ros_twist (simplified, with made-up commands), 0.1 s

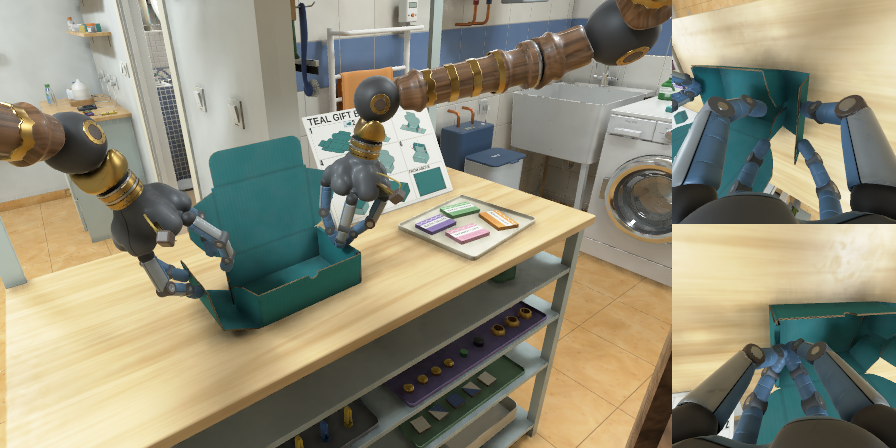R 585 -117 954, 14 20 -97, 66 71 24, 0, tips 0 -4 178, 11 3 180, 0 11 180, -10 3 179. L 606 168 980, 1 -47 -88, -72 61 -33, 69, tips 0 44 179, 46 -1 179, 0 -44 179, -45 0 179. Base. Camera -68 329 1377, 75 -49 -44, -57 -82 -4

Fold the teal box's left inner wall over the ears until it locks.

right_twist: {linear: {x: 0.000, y: 0.000, z: 0.000}, angular: {x: 0.00, y: 0.00, z: 0.00}}
right_gripper: {position: 0.000}
right_thumb: {thumb_x: 0.000, thumb_y: 0.000, thumb_z: 0.000}
right_index: {index_x: 0.000, index_y: 0.000, index_z: 0.000}
right_middle: {middle_x: 0.000, middle_y: 0.000, middle_z: 0.000}
right_ring: {ring_x: 0.000, ring_y: 0.000, ring_z: 0.000}
left_twist: {linear: {x: 0.003, y: -0.099, z: -0.018}, angular: {x: 0.49, y: 0.06, z: -0.01}}
left_gripper: {position: 0.069}
left_thumb: {thumb_x: 0.000, thumb_y: 0.000, thumb_z: 0.000}
left_index: {index_x: 0.000, index_y: 0.000, index_z: 0.000}
left_middle: {middle_x: 0.000, middle_y: 0.000, middle_z: 0.000}
left_ring: {ring_x: 0.000, ring_y: 0.000, ring_z: 0.000}
cmd_vel: {linear: {x: 0.000, y: 0.000}, angular: {z: 0.00}}
